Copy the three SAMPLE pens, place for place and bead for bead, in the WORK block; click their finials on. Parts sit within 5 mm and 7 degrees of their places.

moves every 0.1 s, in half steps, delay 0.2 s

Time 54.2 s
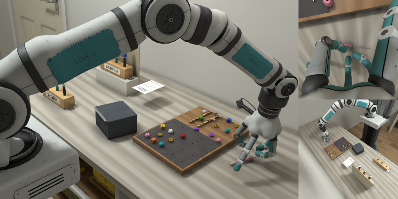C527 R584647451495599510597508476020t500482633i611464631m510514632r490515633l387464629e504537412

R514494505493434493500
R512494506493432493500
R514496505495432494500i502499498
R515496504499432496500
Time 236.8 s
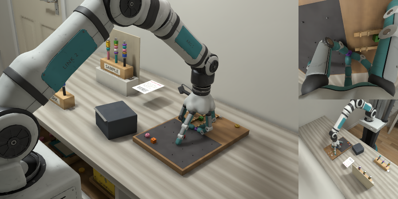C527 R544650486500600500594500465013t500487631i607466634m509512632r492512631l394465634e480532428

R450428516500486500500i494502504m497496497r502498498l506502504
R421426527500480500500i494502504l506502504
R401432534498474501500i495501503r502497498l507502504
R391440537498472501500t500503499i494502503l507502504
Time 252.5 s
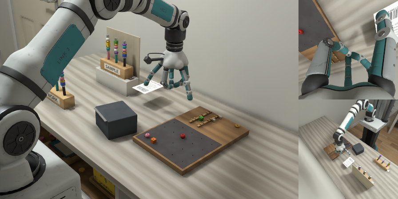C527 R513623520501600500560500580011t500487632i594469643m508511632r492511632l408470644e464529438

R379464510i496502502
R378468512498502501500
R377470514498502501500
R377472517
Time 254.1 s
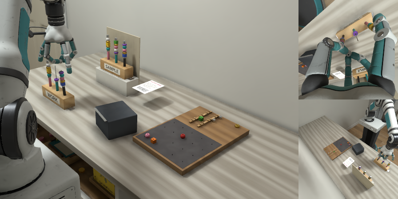C527 R412614542500600500564500577011t500487632i589471645m508511632r492511632l411471645e422523443

R494500499
hold
hold
R499498498
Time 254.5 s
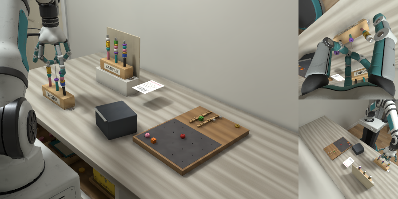C527 R410615543500600500564500577011t500487632i589471645m508511632r492511632l411471645e421525444

R498502501
R498504504
R497504507
R497504507
R496506505
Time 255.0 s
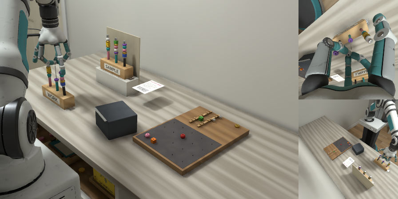C527 R410616544500600500564500577011t500487632i589471645m508511632r492511632l411471645e421526446

R497506502
R500496497
hold
hold
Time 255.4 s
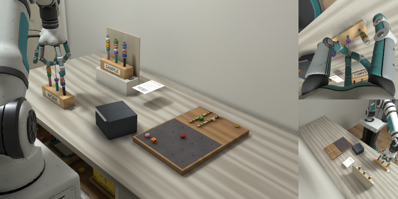C527 R409617545500600500564500577011t500487632i589471645m508511632r492511632l411471645e421527447

hold
hold
hold
R501488494
R504482492
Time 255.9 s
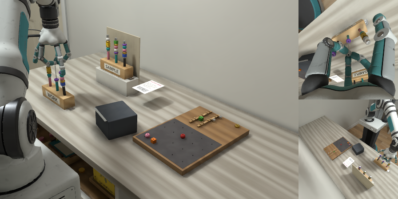C527 R410617545500600500564500577011t500487632i589471645m508511632r492511632l411471645e421527447

R504486492
hold
hold
hold
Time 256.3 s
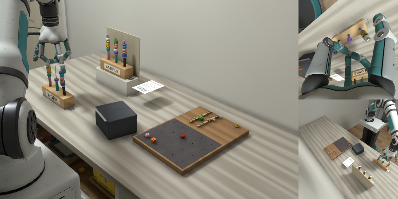C527 R410615544500600500564500577011t500487632i589471645m508511632r492511632l411471645e421526445

R499500498
R497504500
R498506501
R498508501
R498508501500500500500
R497508500
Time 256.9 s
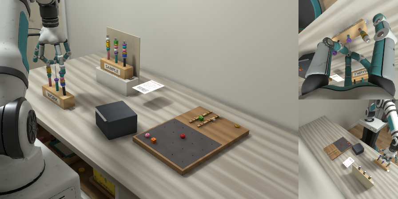C527 R410616545500600500564500577011t500487632i589471645m508511632r492511632l411471645e421527447

R499508498
R499508498
R500506497
hold
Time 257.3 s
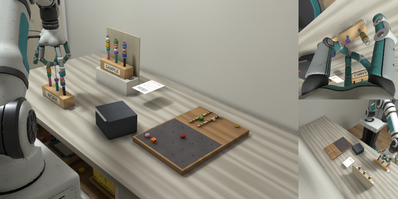C527 R409619546500600500564500577011t500487632i589471645m508511632r492511632l411471645e421528448

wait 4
R499498496
hold
hold
R500496497
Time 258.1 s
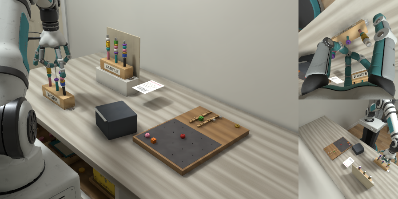C527 R409619545500600500564500577011t500487632i589471645m508511632r492511632l411471645e421528447

hold
R500500497
R499516496
R500534493
R500544493
R499544496
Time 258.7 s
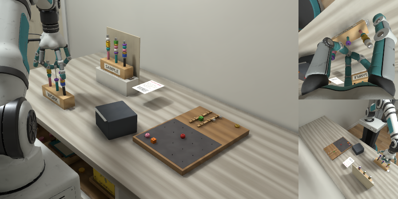C527 R409623545500600500564500577011t500487632i589471645m508511632r492511632l411471645e421529448

R499534496
R499520496
R500508497
hold
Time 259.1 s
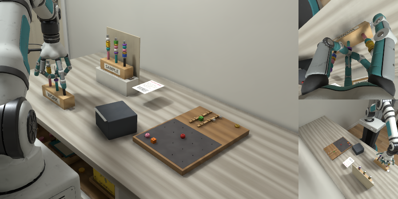C527 R409632545500600500564500577011t500487632i589471645m508511632r492511632l411471645e420531450

hold
hold
Rt500503498m498497498r501498499
Rt500500499m500499500r500499500
Rt500499500m500501500r500501500
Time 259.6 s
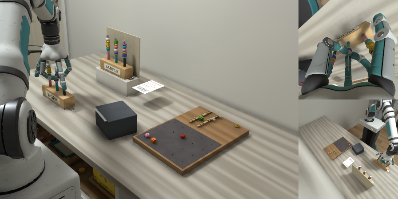C527 R409632545500600500564500577011t500487632i589471645m508511632r492511632l411471645e420531450

Rm500501500r500501500
Rt500499500m501501500r499501500
Rm501501499r499501499
Rt500497499m502503499r498503499
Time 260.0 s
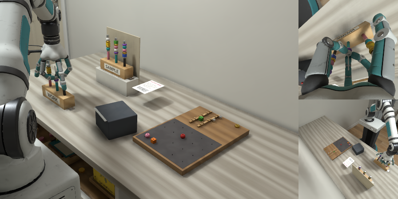C527 R409632545500600500564500577015t500485632i589471645m509512633r491512632l411471645e420531450

hold
Rt500498500i507498497l493498497
Rt500499501i513496492m501501501r499501501l485495491
Rt500499501i516495490l484495491
